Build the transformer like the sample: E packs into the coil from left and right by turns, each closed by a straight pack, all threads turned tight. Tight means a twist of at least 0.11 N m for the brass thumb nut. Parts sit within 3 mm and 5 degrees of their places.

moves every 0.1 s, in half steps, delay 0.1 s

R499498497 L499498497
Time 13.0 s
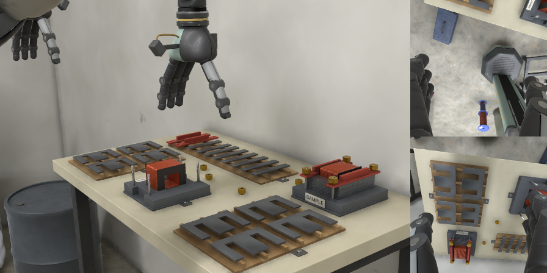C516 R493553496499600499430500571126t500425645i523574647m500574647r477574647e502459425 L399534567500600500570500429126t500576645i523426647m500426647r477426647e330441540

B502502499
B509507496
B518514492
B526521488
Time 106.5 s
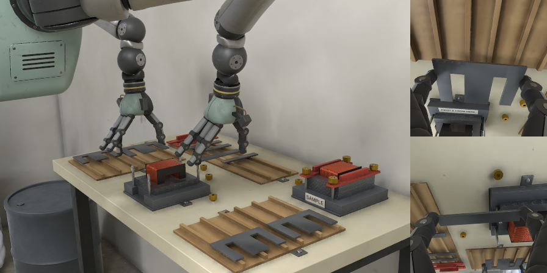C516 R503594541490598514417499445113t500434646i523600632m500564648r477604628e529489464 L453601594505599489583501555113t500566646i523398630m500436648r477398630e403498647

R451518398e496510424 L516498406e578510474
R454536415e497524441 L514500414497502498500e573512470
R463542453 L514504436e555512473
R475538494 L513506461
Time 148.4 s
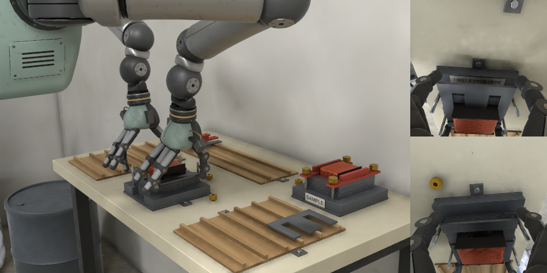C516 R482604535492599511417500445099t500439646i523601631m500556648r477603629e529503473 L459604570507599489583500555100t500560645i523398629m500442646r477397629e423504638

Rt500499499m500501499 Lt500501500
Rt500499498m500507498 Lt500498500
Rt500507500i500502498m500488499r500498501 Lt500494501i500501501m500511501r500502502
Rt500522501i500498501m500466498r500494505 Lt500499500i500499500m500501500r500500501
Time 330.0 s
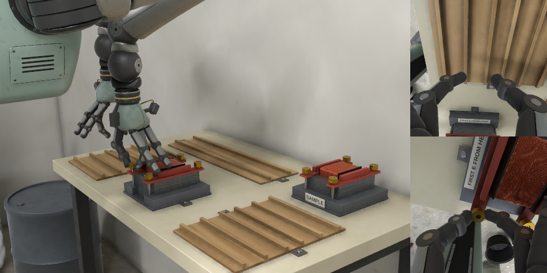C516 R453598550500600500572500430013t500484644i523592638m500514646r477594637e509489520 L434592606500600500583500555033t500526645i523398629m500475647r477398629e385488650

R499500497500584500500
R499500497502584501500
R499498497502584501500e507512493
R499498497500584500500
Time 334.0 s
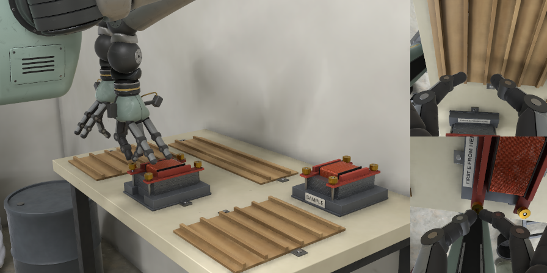C516 R453593549500600499585500447002t500488645i523603629m500508646r477603629e509484519 L434592606500600500583500555033t500526645i523398629m500475647r477398629e385488650

R501498498501392498500
R498500499500390500500 L499498497
R498500499500392500500
R499498497500392500500e488476504
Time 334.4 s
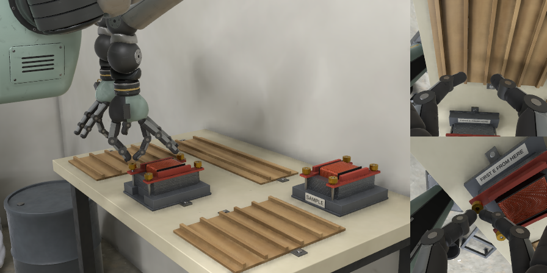C516 R453593550500600500596500526002t500488645i523603629m500508646r477603629e507480520 L434592606500600500583500555033t500526645i523398629m500475647r477398629e386488650

R499498497500392500500
R499500497500396500500e484472507
R499510497500436500500e485480509
R499518497500486500500e485492512
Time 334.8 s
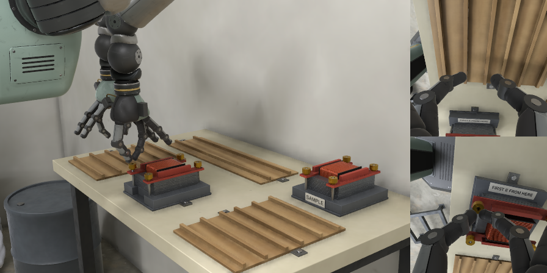C516 R453593550500600500552500585002t500488645i523603629m500508646r477603629e503474522 L434592606500600500583500555033t500526645i523398629m500475647r477398629e386488650

R499512497500544500500
R499504494500592500500
R500504493500614500500m500503503
R502504494500620500500
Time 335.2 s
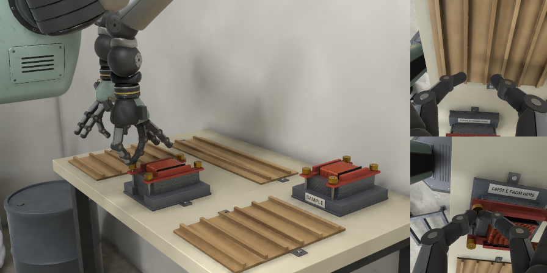C516 R453595550500600500582500558000t500488645i523603629m500506645r477603629e504477522 L434592606500600500583500555033t500526645i523398629m500475647r477398629e386488650

R500504493499618502500t500501501
R500506493501618503500m500505504
R499506494500618500500m500507504e512526496
R499506494500618500500t500500499m500509504
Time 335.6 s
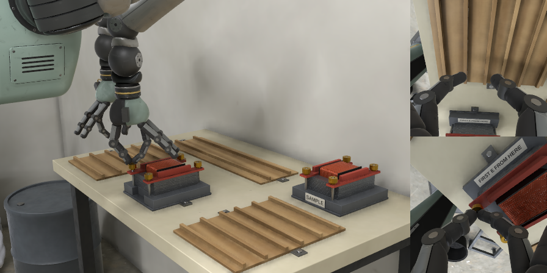C516 R453595550500600500597500475000t500489646i523603629m500505646r477603629e507482520 L434592606500600500583500555033t500526645i523398629m500475647r477398629e386488650

R498506496500618500500m500512505
R498506496499618502500t500500498m500515505
R499506494499618502500t500500499m500516505
R499506494500618500500t500500501m500517504e507526497
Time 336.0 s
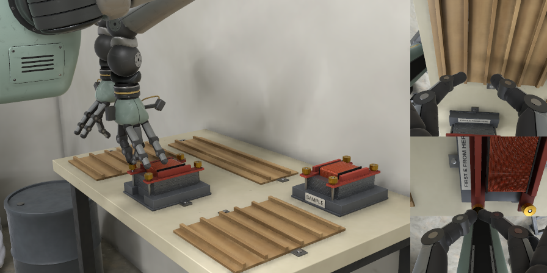C516 R453595550500600500544500410001t500489644i523603629m500507647r477603629e510487519 L434592606500600500583500555033t500526645i523398629m500475647r477398629e386488650

R499508494500620500500t500500501m500517504
R499506494500618500500
R497506493501620503500m500514505
R497506493501618503500m500511504e501502498
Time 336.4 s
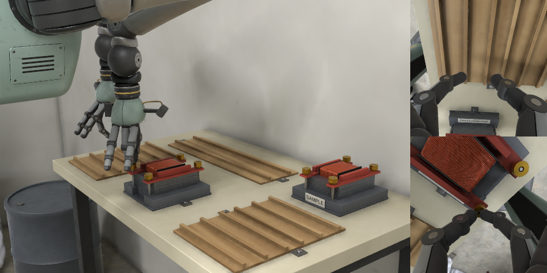C516 R453595550501600500460500408003t500489645i523603629m500510646r477603629e511492518 L434592606500600500583500555033t500526645i523398629m500475647r477398629e385488650

R496506495499620502500m500507504e494490506
R495506497500618500500m500505504
R497506498500618500500m500502503e503518499
R498506499502618501500m500501503e499498502
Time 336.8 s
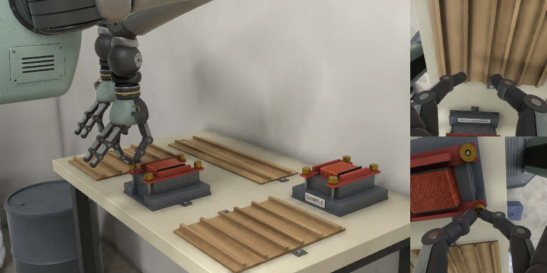C516 R453595549500600500404500471001t500489645i523603629m500507646r477603629e511492519 L434592606500600500583500555033t500526645i523398629m500475647r477398629e385488650

R500506500502620501500
R503506499500620500500m500504503e504516498
R503506499499618502500m500506503e505508496
R504506498500618500500m500509504e499492502
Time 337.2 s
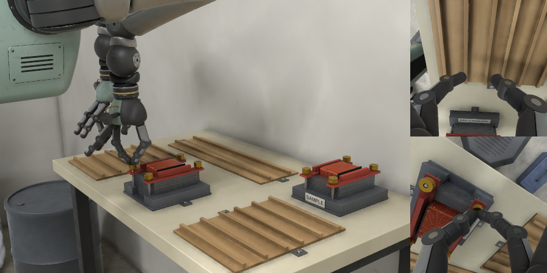C516 R452595550500600500417500555000t500489645i523603629m500506646r477603629e511492519 L434592606500600500583500555033t500526645i523398629m500475647r477398629e386488650

R504506498500618500500m500511504
R504508498500618500500m500512503
R504508498500620500500m500513503e505524496
R504506498500612500500m500514503
